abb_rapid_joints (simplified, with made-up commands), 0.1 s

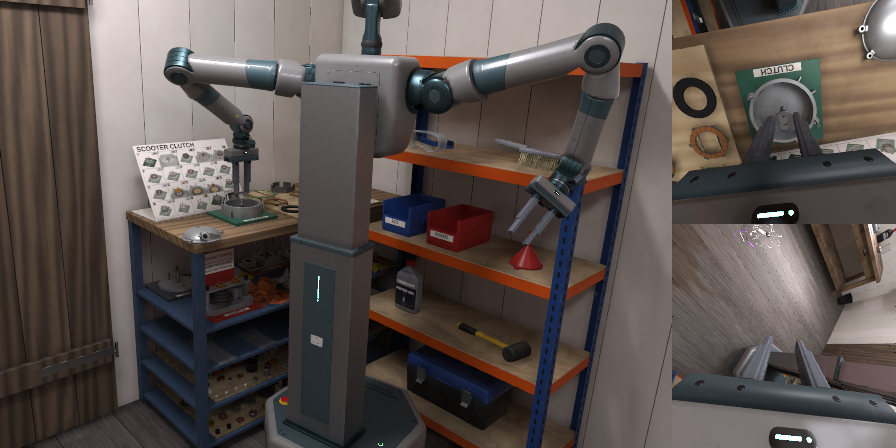R joints 10 112 -76 124 -71 61 -34, 16 -529 1027, -64 30 -71, -31 74 60, 42. L joints 79 133 -123 134 -116 56 -94, 72 565 965, 0 0 -100, -98 21 0, 35. Torso joints 876. Base. Camera -1506 -943 1470, 80 54 -28, 57 -82 4
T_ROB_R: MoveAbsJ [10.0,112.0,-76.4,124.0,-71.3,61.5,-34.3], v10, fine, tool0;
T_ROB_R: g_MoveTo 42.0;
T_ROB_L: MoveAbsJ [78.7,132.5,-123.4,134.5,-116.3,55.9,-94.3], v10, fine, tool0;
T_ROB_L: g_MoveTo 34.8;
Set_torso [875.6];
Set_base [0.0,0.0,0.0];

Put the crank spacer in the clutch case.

T_ROB_R: g_MoveTo 42.6;
T_ROB_L: MoveAbsJ [79.6,131.8,-125.3,133.8,-117.6,55.2,-93.7], v80, fine, tool0;
T_ROB_L: g_MoveTo 24.8;
